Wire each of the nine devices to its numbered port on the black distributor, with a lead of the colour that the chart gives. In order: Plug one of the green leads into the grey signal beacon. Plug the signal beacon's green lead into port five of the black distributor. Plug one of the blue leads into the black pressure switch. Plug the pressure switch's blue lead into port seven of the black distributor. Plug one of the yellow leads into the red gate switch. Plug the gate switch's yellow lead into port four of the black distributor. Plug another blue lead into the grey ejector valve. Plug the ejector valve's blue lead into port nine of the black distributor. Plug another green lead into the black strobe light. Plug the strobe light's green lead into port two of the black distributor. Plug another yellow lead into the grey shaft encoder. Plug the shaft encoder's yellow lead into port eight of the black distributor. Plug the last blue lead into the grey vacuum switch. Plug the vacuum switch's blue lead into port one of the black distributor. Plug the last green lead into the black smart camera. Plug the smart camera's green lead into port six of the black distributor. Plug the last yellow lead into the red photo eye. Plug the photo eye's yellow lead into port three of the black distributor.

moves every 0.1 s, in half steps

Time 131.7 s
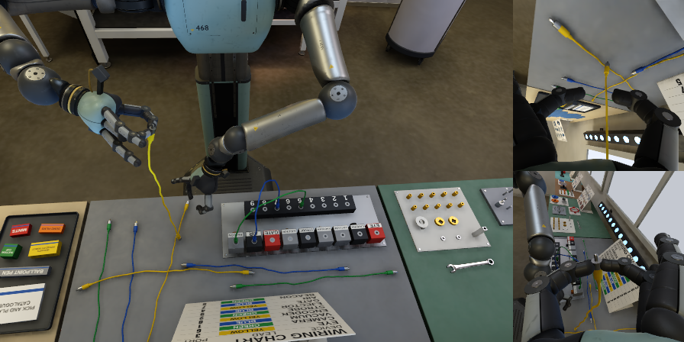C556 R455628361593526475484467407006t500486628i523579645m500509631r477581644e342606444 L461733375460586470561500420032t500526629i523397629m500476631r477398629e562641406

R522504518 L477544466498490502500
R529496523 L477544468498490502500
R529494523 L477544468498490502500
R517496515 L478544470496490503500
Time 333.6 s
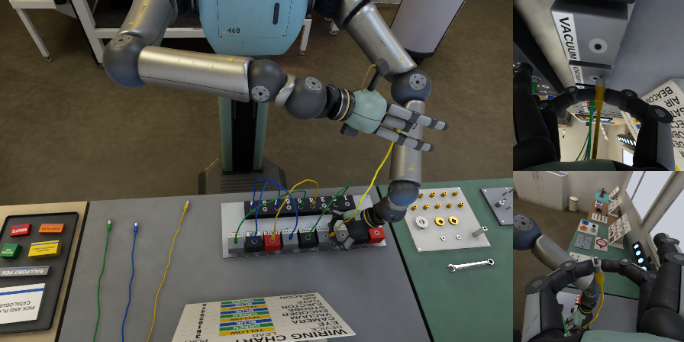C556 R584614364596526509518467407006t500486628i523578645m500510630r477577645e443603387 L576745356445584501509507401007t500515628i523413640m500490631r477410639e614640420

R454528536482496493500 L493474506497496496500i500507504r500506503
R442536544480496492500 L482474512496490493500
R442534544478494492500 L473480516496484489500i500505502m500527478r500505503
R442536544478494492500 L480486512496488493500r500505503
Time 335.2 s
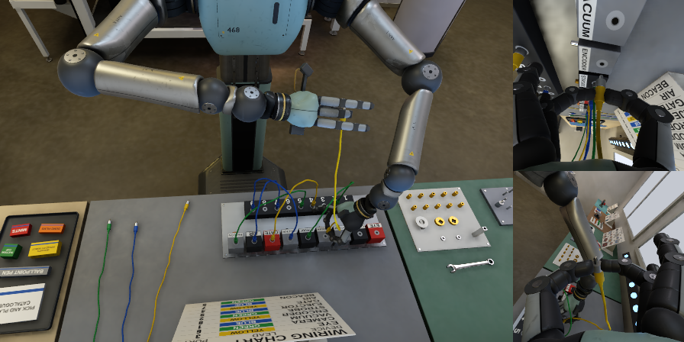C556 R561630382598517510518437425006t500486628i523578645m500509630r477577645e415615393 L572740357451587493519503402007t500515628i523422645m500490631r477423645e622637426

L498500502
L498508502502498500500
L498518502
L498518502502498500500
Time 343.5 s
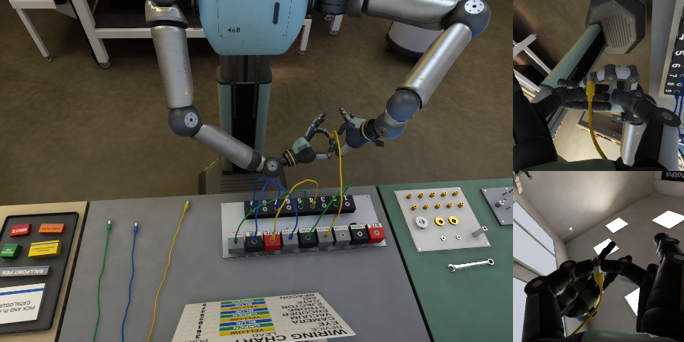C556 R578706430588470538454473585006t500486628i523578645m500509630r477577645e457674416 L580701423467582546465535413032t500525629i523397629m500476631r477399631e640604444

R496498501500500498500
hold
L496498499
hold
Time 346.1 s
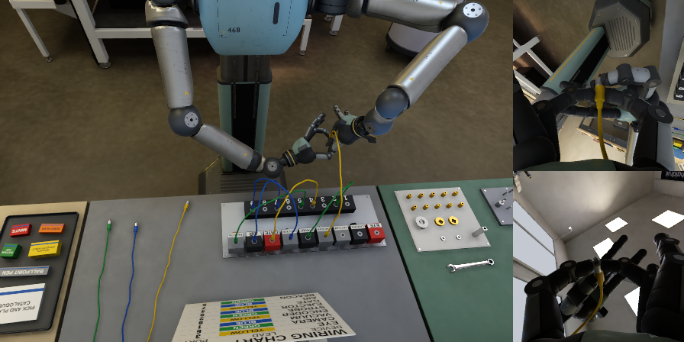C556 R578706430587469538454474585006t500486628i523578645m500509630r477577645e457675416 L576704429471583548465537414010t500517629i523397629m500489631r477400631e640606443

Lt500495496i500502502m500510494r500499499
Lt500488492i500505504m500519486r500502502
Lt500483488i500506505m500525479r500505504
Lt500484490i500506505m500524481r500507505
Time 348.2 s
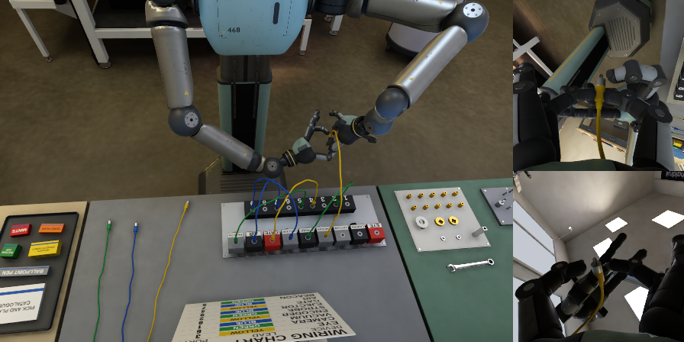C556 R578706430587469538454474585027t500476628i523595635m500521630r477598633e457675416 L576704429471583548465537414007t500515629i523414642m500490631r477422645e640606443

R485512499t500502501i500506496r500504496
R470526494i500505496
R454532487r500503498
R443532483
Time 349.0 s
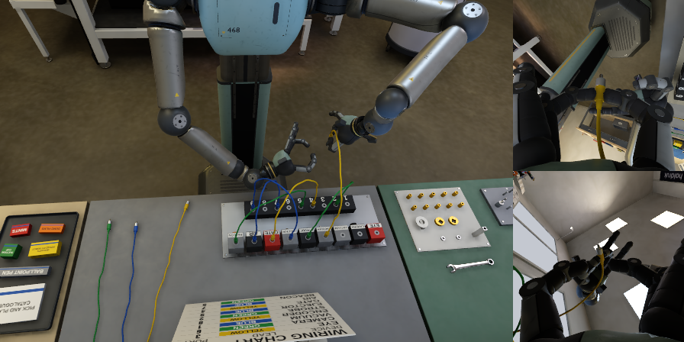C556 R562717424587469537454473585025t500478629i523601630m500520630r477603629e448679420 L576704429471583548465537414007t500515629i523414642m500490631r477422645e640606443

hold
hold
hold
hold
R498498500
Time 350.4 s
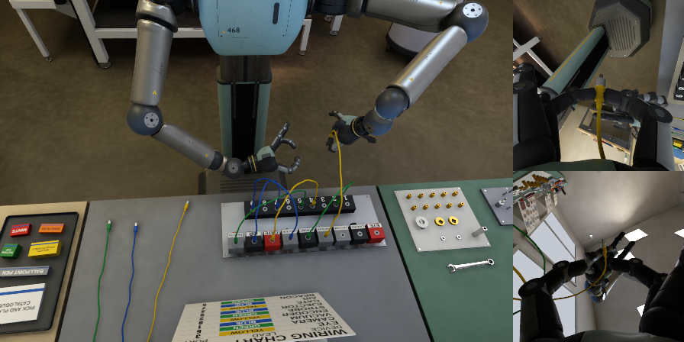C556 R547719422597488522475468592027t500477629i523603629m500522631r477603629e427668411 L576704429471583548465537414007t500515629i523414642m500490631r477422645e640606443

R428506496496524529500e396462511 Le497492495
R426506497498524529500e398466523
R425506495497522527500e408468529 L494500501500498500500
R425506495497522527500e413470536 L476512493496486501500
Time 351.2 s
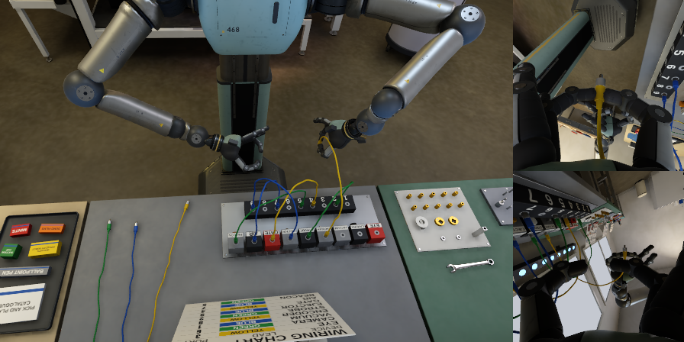C556 R516723418594531485523473593027t500477629i523603629m500522630r477603629e389653423 L565710425459585534486531406007t500515629i523414642m500490631r477422645e641610446

R429506494498524529500e446476546 L448530484488464502500
R428508496500524529500 L447528482488464502500
R428508498501524526500 L448528484488464502500
R428506496505524525500 L448528484488462502500
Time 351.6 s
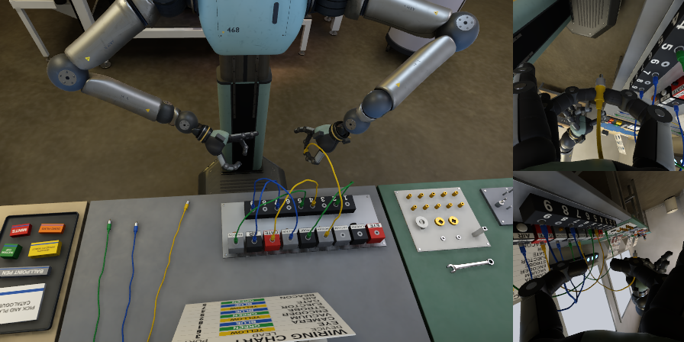C556 R500725417581549469545481587027t500477629i523603629m500522630r477603629e379647432 L554716421452586515511524403007t500515629i523414642m500490631r477422645e642616447

R430506496509524525500 L448528484488462502500
R429506494513524522500 L448528484488464500500e486526480
R430508496517524521500 L448530484489466498500e482528471
R427508494518524521500 L447530482489464498500
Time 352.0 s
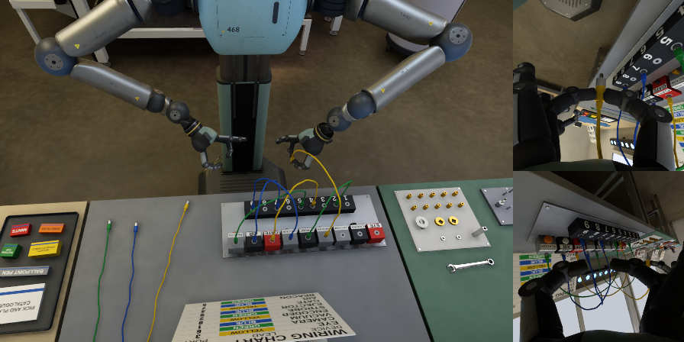C556 R484727415565566461563483576027t500477629i523603629m500522630r477603629e372640439 L543723416450587495537516409006t500515629i523414642m500491631r477422645e639622443

R427506494520524520500 L448530484489464498500
R427506494522526518500 L448528484489464496500
R428504496522526518500 L448528484489464496500
R430506496522524520500 L451528479489468496500
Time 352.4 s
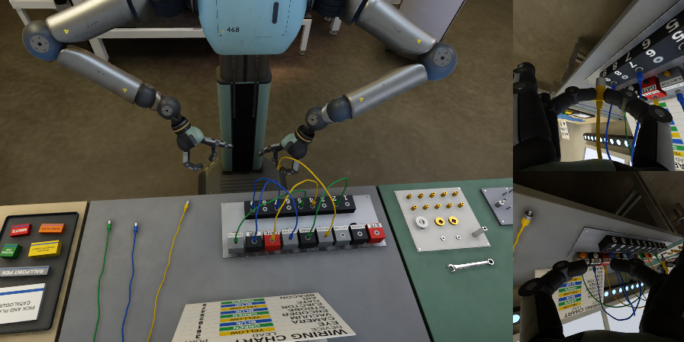C556 R468729414547580462578482560027t500477629i523603629m500522630r477603629e367631444 L532730411457587476561509421006t500515629i523414642m500491631r477422645e632632436

R429506494522524520500 L456528474489472498500m500527477
R429508492522524518500 L462524465492478500500e454534462
R429508494522524518500e497474495 L470520455496484499500
R429508494522524520500 L479518445498490498500
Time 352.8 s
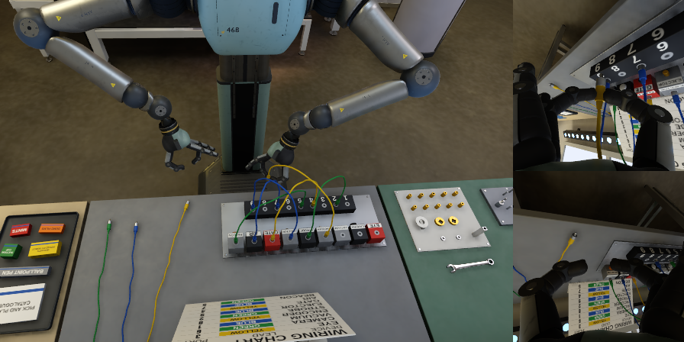C556 R452731412530590469590485542027t500477629i523603629m500522630r477603629e364625446 L523735403463586465573504432006t500515629i523414642m500491631r477422645e622640427

R429508494524524520500 L486518440
R429508494524524520500 L492516438
R429506492522524520500 L494510440498500500500
R429508494522524520500 L498504447t500482488m500527479
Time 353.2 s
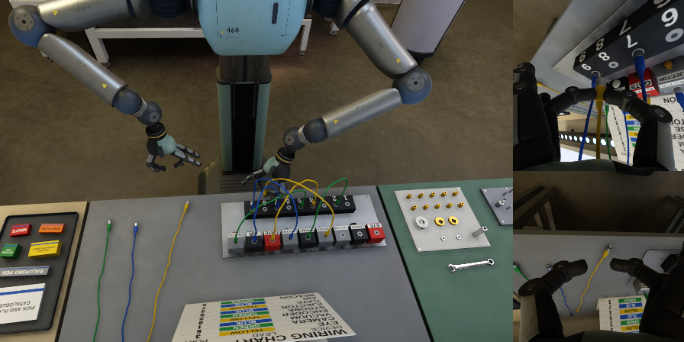C556 R435733410512598481597493523027t500477629i523603629m500522630r477603629e365622444 L521739390464586464575503434006t500515629i523414642m500491631r477422645e616641423

R436508495522524520500 L501500457
R461504498515516513500 L505498474
R488500500 L503498493
hold
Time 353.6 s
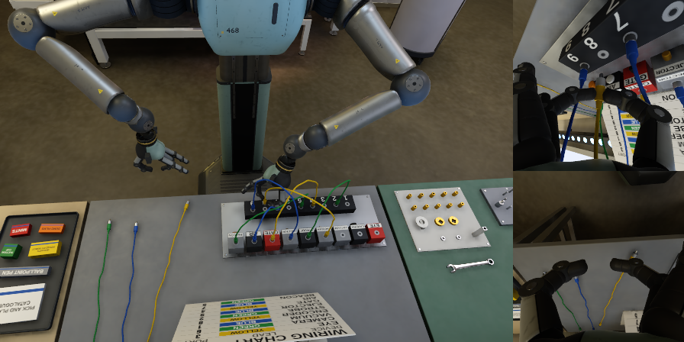C556 R426734410501600491599500511027t500477629i523603629m500522630r477603629e366622440 L521740383464586463575503434006t500514629i523414642m500490631r477422645e615641421

hold
hold
hold
R504500501 L502500502
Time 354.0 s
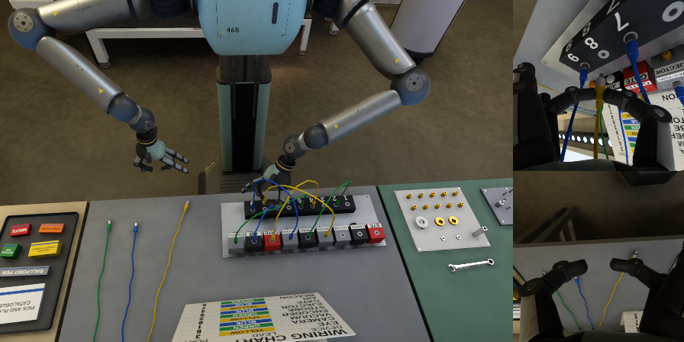C556 R426734410501600491599500511027t500477629i523603629m500522630r477603629e366622440 L521739384464586463575503434006t500514629i523414642m500490631r477422645e615641421

R506500501 L505502503
R507500503
hold
L502498502
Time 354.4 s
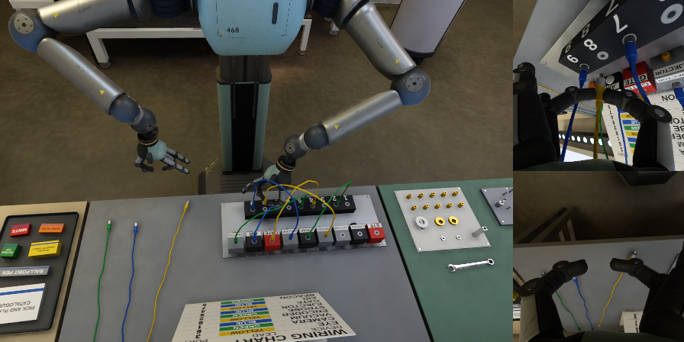C556 R427734410501600491599500511027t500477629i523603629m500522630r477603629e367623439 L521740384464586463575503434006t500514629i523414642m500490631r477422645e615641422

hold
hold
hold
hold
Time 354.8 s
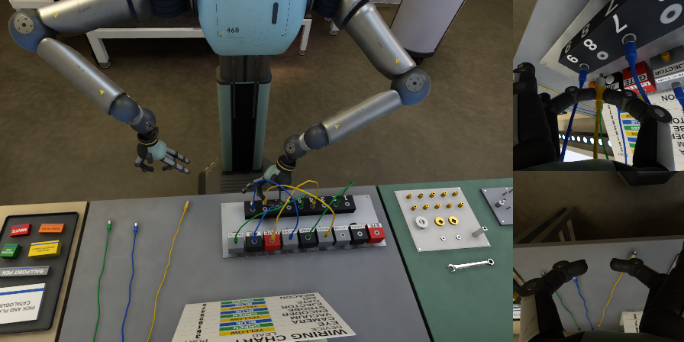C556 R427734410501600491599500511027t500477629i523603629m500522630r477603629e367623439 L521740384464586463575503434006t500514629i523414642m500490631r477422645e615641422

hold
hold
L503520505494500509500e509514514
L506538509487500515500
L510536508488500511500
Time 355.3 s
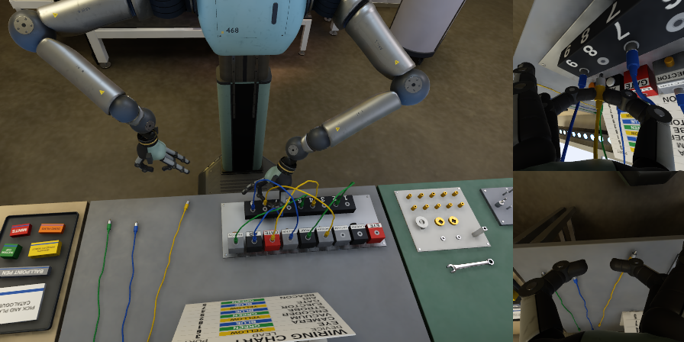C556 R426735410501600491599500511027t500477629i523603629m500522630r477603629e367623439 L521744384460582460575504434006t500514629i523414642m500490631r477422645e617644425

R502498502 L505524505495500505500
L501516504
L501514504
L501514504
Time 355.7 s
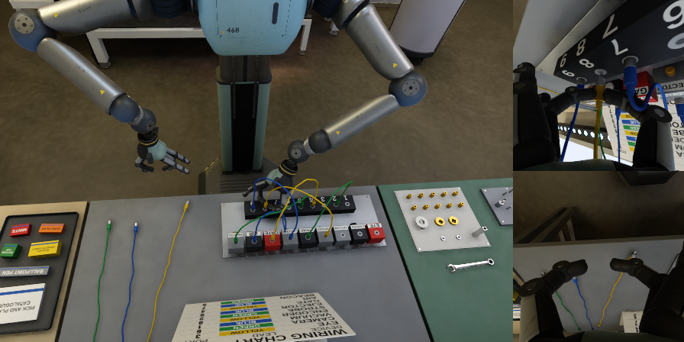C556 R427734410501600491599500511027t500477629i523603629m500522630r477603629e367623439 L522748384458580458575504433006t500514629i523414642m500490631r477422645e617647426

L501514504
L503516505
L503520505
L505524505
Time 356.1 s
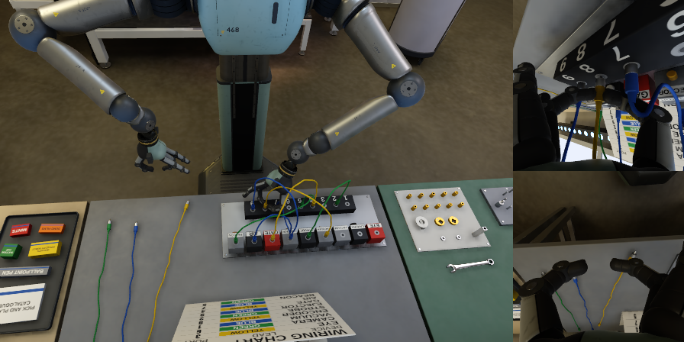C556 R427734410501600491599500511027t500477629i523603629m500522630r477603629e367623439 L522749384458580457575504433007t500514629i523414642m500490631r477422645e616648427

L506526507
L505524505
hold
L506518507
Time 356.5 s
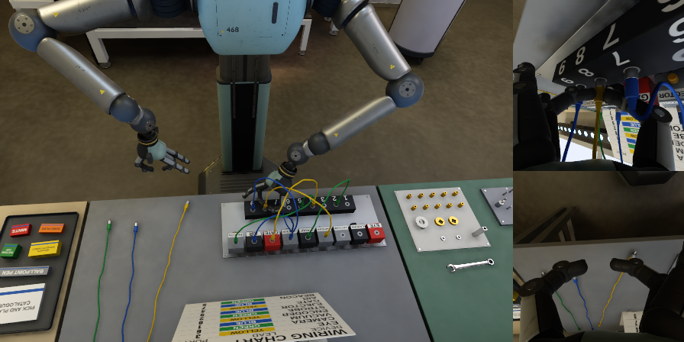C556 R427735410501600491599500511027t500477629i523603629m500522630r477603629e367623439 L522750384458580457574504433007t500514629i523414642m500490631r477422645e616649427

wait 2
L505512505
L503508505
L503502504
L502496502
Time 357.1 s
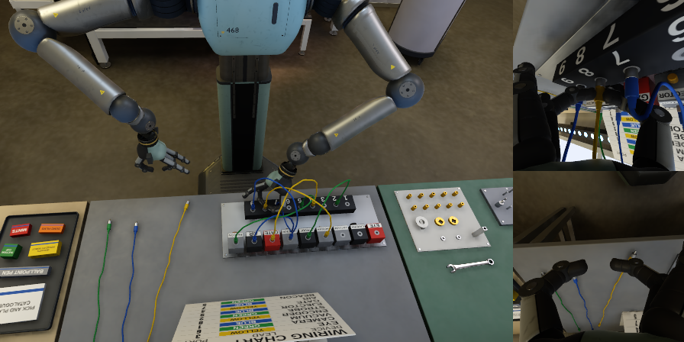C556 R427735410501600491599500511027t500477629i523603629m500522630r477603629e367623439 L522750384458580458574504433006t500514629i523414642m500490631r477422645e616649427

hold
Lt500482488m500528478
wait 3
Lt500482487m500529476
L502496502
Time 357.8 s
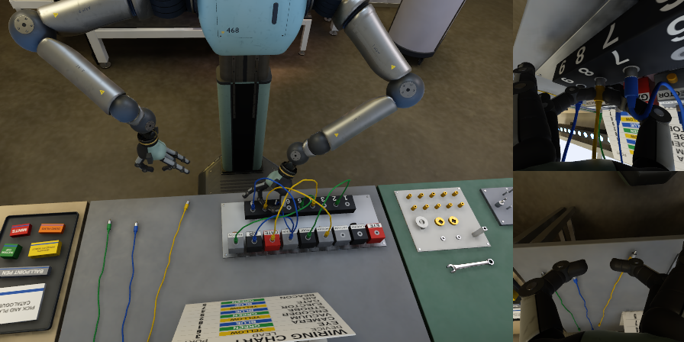C556 R427734410501600491599500511027t500477629i523603629m500522630r477603629e367623439 L522750384458580458574504433006t500514629i523414642m500490632r477422645e616648427

hold
hold
Lt500484489i500498499m500526480r500498499
Lt500493495i500493495m500513489r500489494
Lt500504500i500489492m500496497r500484491
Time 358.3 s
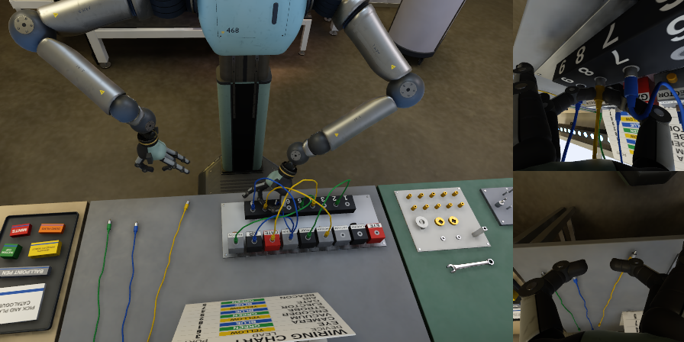C556 R427734410501600491599500511027t500477629i523603629m500522630r477603629e367623439 L522750384458580458575504433006t500514629i523411640m500490632r477420644e616648427

Lt500508500m500490499r500481488
Lt500509500i500492493m500488499r500483488
L500498502t500508500
Lt500506499m500496500
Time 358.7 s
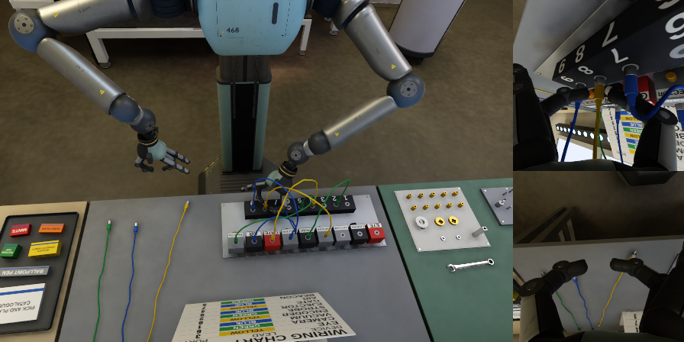C556 R427734410501600491599500511027t500477629i523603629m500522630r477603629e367623439 L522750384458580458575504434024t500522629i523405636m500480630r477400631e616648427

Lt500502500i500495496
L501488504t500499500i500495496m500501500
L502468508e509478496
L502454512i500496497
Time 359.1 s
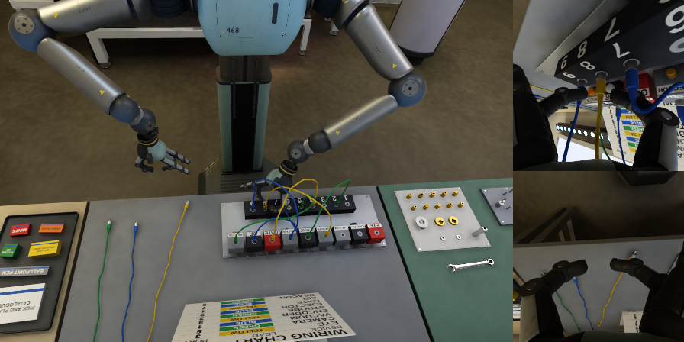C556 R427734410501600491599500511027t500477629i523603629m500522630r477603629e367622439 L522747385458580458575504434026t500523629i523403634m500479630r477398629e617646427

L503452516i500496497
L504462532i500496496
L502474553i500496497
L504486571i500496497
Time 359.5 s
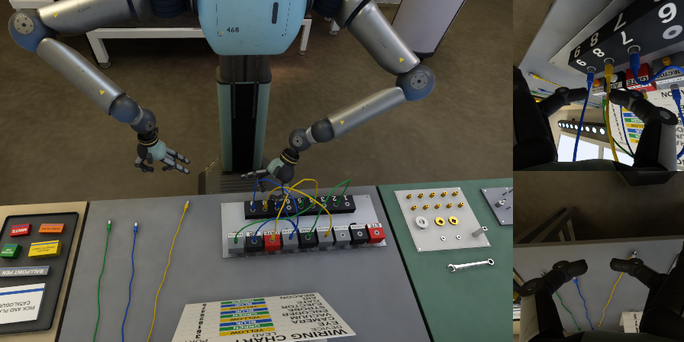C556 R427735410501600491599500511027t500477629i523603629m500522630r477603629e367622439 L522738391458580458575504434025t500522629i523401632m500480630r477398629e622643429

L505490576e519506525
L505490576i500498498e519506525
L505490576e518510529
L504492558
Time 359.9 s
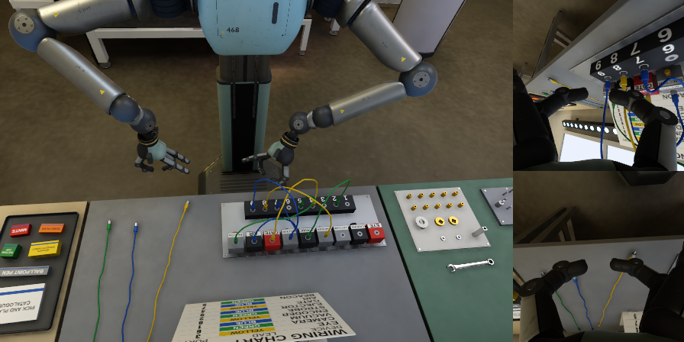C556 R427734410501600491599500511027t500477629i523603629m500522630r477603629e367622439 L523736408458580458575504433025t500522629i523399630m500480630r477398629e626645435

L502496530
hold
hold
hold
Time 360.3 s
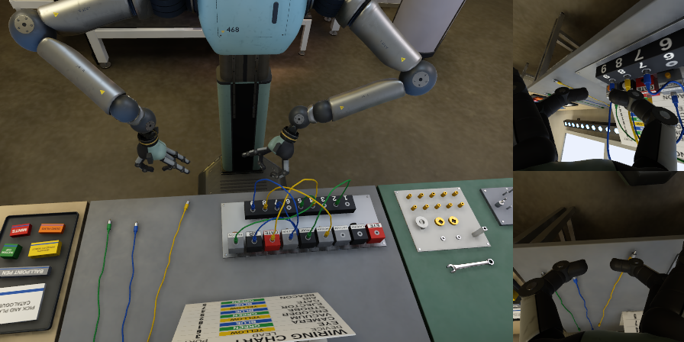C556 R427734410501600491599500511027t500477629i523603629m500522630r477603629e367622439 L523736411458580458575504434025t500522629i523399631m500480630r477398629e627646437

hold
hold
hold
L500500502
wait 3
B500496500
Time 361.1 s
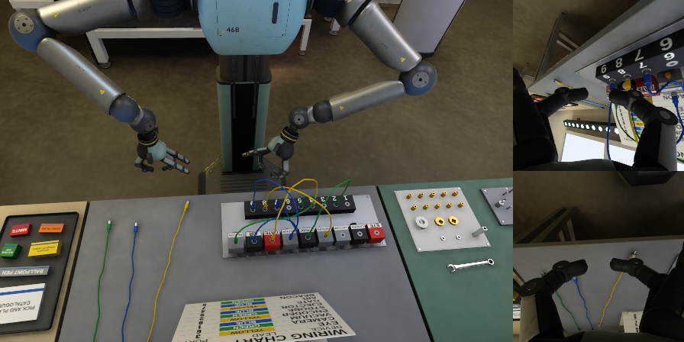C556 R427734410501600491599500511027t500477629i523603629m500522630r477603629e367622439 L523736411458580458575504434025t500522629i523399631m500480630r477398629e627646437

B499484500
B499469501
B499459501
B499459500
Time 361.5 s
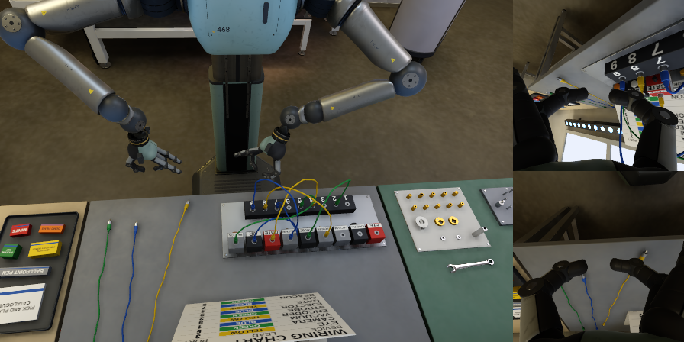C556 R416734409500600491599501511027t500477629i523603629m500522630r477603629e356622438 L513736411458580458575504434025t500522629i523399631m500480630r477398629e616646436

B498466500
B499483500
hold
hold
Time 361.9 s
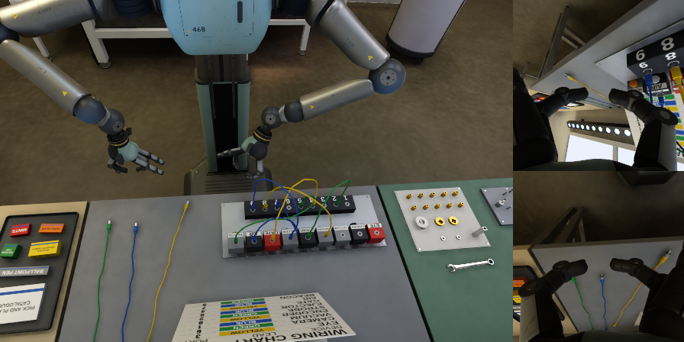C556 R405735409501600491599500511027t500477629i523603629m500522630r477603629e347623437 L502736410458581458575504434025t500522629i523399631m500480630r477398629e607645436

hold
hold
hold
L493498504
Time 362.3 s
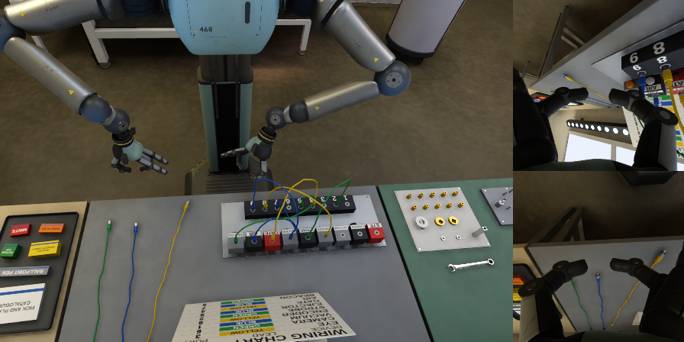C556 R407734408501600491599500511027t500477629i523603629m500522630r477603629e347622438 L504736410458580458575504434025t500522629i523399631m500480630r477398629e607646436

hold
hold
hold
R505500462502500500500
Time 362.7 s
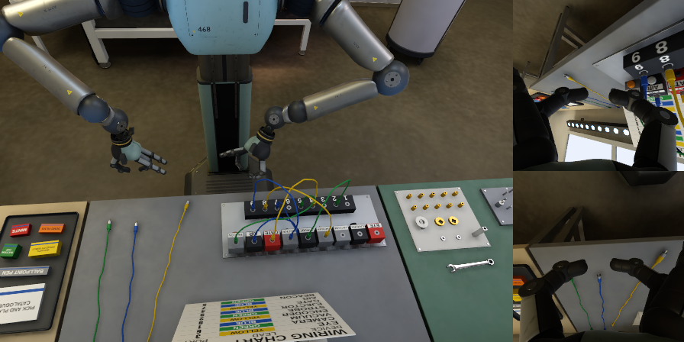C556 R407734408501600491599500511027t500477629i523603629m500522630r477603629e347622438 L503736410458580458575504434025t500522629i523399631m500480630r477398629e607646436

R507504421504500497500
R508506400504500497500
R509506402504500499500
R510504406504500499500e539502439
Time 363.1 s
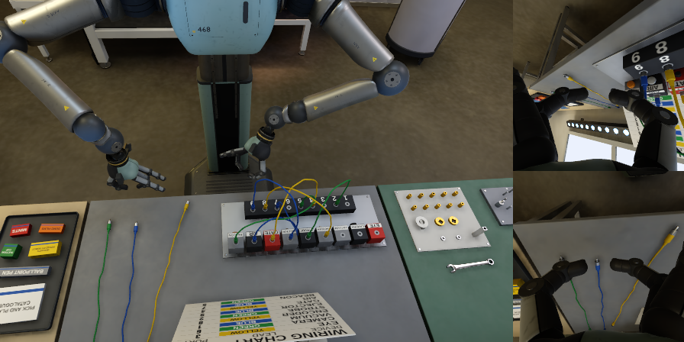C556 R408736389502600494599498511027t500477629i523603629m500522630r477603629e353624426 L503736410458580458575504434025t500522629i523399631m500480630r477398629e607646436

R510504410504500499500 L501498504
R509506414504500497500
R507516423504500497500
R503532444504500499500
